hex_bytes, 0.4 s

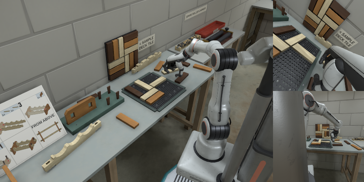R 252 883 1338, -1 100 -1, -78 0 63, 29, tips 23 32 157, 23 102 159, 9 61 106, -14 57 94, -30 55 85. Base. Camera 1787, 0 61 79, 100 1 0

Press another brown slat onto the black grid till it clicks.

53864E85A7FB7FF793C5F800800800800800800800800800800800800800800800800800800
